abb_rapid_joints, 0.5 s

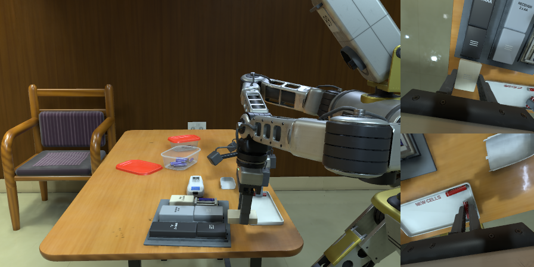R joints 103 48 -112 134 -92 75 96, 302 -153 20, 0 0 -100, -18 -98 0, 9. L joints 99 31 -99 111 91 -82 71, 405 75 64, 10 -2 -99, -16 -99 0, 45. Torso joints 228. Base. Camera 593 825 438, -11 -97 -23, -99 12 0
T_ROB_R: MoveAbsJ [103.5,47.6,-112.2,134.4,-91.7,74.9,95.8], vmax, fine, tool0;
T_ROB_R: g_MoveTo 9.2;
T_ROB_L: MoveAbsJ [99.4,30.5,-98.6,111.1,90.7,-81.6,71.1], vmax, fine, tool0;
T_ROB_L: g_MoveTo 45.1;
Set_torso [227.6];
Set_base [0.0,0.0,0.0];

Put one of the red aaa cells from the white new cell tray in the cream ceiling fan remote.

T_ROB_R: MoveAbsJ [107.9,44.6,-108.2,125.0,-82.4,78.2,87.6], vmax, fine, tool0;
T_ROB_R: g_MoveTo 6.4;
T_ROB_L: g_MoveTo 35.2;
Set_base [-0.1,0.0,0.0];
